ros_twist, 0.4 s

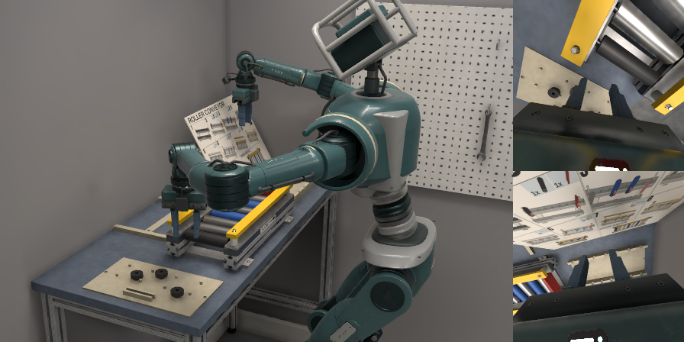R 540 -342 1020, 0 -1 -100, -2 -100 1, 38. L 411 299 899, 0 0 -100, -95 -30 0, 42. Base. Camera -318 1537 1586, 37 -86 -34, -92 -40 1

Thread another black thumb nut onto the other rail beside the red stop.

right_twist: {linear: {x: 0.000, y: 0.000, z: 0.000}, angular: {x: 0.00, y: 0.00, z: 0.00}}
right_gripper: {position: 0.038}
left_twist: {linear: {x: 0.043, y: 0.152, z: -0.040}, angular: {x: -0.01, y: 0.00, z: 1.28}}
left_gripper: {position: 0.042}
cmd_vel: {linear: {x: 0.000, y: 0.000}, angular: {z: 0.000}}
